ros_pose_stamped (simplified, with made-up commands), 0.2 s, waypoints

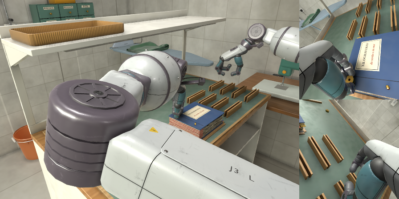R 928 -432 126, 1 0 -100, 75 66 0, 14, tips 24 34 133, 26 82 135, 9 54 93. L 824 9 87, 1 1 -100, -72 69 0, 14, tips 20 -40 153, 33 -75 154, 8 -74 153. Base. Camera 236 527 519, 76 -49 -43, -55 -83 -2
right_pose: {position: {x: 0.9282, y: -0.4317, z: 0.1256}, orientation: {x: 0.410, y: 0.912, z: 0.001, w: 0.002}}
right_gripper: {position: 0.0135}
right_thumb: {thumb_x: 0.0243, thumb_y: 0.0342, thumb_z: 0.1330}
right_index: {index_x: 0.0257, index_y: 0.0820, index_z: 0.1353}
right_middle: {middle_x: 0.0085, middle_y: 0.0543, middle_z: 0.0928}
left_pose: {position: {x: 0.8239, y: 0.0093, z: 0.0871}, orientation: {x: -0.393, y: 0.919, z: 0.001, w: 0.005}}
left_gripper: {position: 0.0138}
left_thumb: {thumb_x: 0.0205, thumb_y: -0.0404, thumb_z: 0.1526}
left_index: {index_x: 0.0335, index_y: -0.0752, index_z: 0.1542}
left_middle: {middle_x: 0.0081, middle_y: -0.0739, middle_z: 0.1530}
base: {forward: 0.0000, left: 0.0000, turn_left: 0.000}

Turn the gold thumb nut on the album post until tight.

right_pose: {position: {x: 0.9282, y: -0.4320, z: 0.1254}, orientation: {x: 0.410, y: 0.912, z: 0.001, w: 0.002}}
right_gripper: {position: 0.0137}
right_thumb: {thumb_x: 0.0246, thumb_y: 0.0344, thumb_z: 0.1333}
right_index: {index_x: 0.0256, index_y: 0.0819, index_z: 0.1353}
right_middle: {middle_x: 0.0085, middle_y: 0.0543, middle_z: 0.0929}
left_pose: {position: {x: 0.8249, y: 0.0082, z: 0.0883}, orientation: {x: -0.257, y: 0.966, z: -0.003, w: 0.000}}
left_gripper: {position: 0.0003}
left_thumb: {thumb_x: 0.0225, thumb_y: -0.0548, thumb_z: 0.1481}
left_index: {index_x: 0.0321, index_y: -0.0675, index_z: 0.1522}
left_middle: {middle_x: 0.0081, middle_y: -0.0691, middle_z: 0.1508}
